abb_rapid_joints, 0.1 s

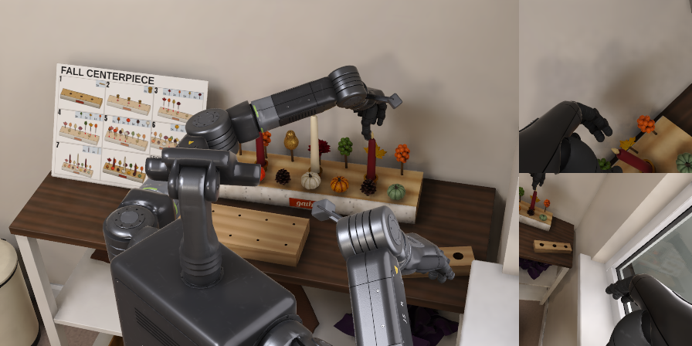R joints 46 127 23 131 136 -85 45, 188 -263 459, 0 0 -100, 100 0 0, 96, tips 15 -12 123, 21 106 124, 4 106 125, -13 107 122, -28 104 102. L joints 91 26 -76 58 49 -74 52, 710 234 234, 8 3 -100, -94 -33 -9, 40, tips 15 -19 124, 23 -74 125, 7 -74 125, -9 -40 66, -21 -39 59. Torso joints 289. Base. Camera -560 -802 1446, 51 58 -63, 72 -69 -6
T_ROB_R: MoveAbsJ [45.7,126.9,22.8,131.0,136.2,-85.1,44.7], vmax, fine, tool0;
T_ROB_R: g_MoveTo 96.0;
T_ROB_R: Set_thumb [15.0,-12.1,123.1];
T_ROB_R: Set_index [21.1,105.7,124.2];
T_ROB_R: Set_middle [3.9,106.3,125.3];
T_ROB_R: Set_ring [-12.5,106.7,121.6];
T_ROB_R: Set_little [-28.2,104.4,102.2];
T_ROB_L: MoveAbsJ [91.3,25.6,-76.2,57.9,49.5,-73.7,52.2], vmax, fine, tool0;
T_ROB_L: g_MoveTo 40.3;
T_ROB_L: Set_thumb [15.4,-18.9,124.0];
T_ROB_L: Set_index [23.5,-74.4,125.3];
T_ROB_L: Set_middle [6.6,-74.1,125.1];
T_ROB_L: Set_ring [-9.4,-40.2,65.6];
T_ROB_L: Set_little [-21.0,-38.8,59.2];
Set_torso [288.6];
Set_base [0.0,0.0,0.0];

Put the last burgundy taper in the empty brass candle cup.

T_ROB_R: MoveAbsJ [45.7,127.0,22.9,130.8,136.3,-85.2,44.6], vmax, fine, tool0;
T_ROB_R: Set_thumb [14.9,-12.0,123.1];
T_ROB_R: Set_index [21.1,105.6,124.3];
T_ROB_R: Set_ring [-12.6,106.7,121.6];
T_ROB_L: MoveAbsJ [94.2,28.7,-76.9,69.0,50.9,-80.9,57.8], vmax, fine, tool0;
T_ROB_L: g_MoveTo 40.1;
T_ROB_L: Set_thumb [15.5,-19.1,124.0];
T_ROB_L: Set_middle [6.6,-73.5,125.1];
T_ROB_L: Set_ring [-9.5,-40.4,65.6];
T_ROB_L: Set_little [-20.8,-38.8,59.2];
Set_torso [287.3];
Set_base [0.0,0.2,0.0];
